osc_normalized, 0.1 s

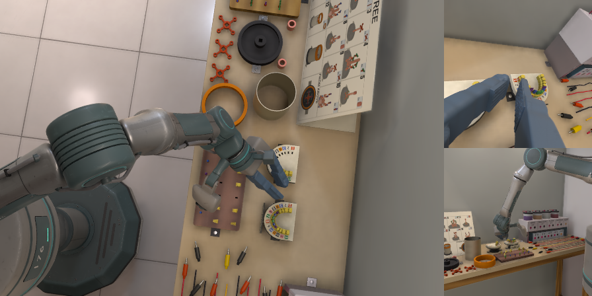R 700 205 95, 69 -44 -57, -45 -88 15, 15. Base. Camera 559 135 1301, 0 13 -99, 99 13 1

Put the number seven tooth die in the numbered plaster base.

[-0.075, -0.057, 0.000, -0.004, -0.006, -0.125, 0.66, 0.000, 0.000, 0.000]
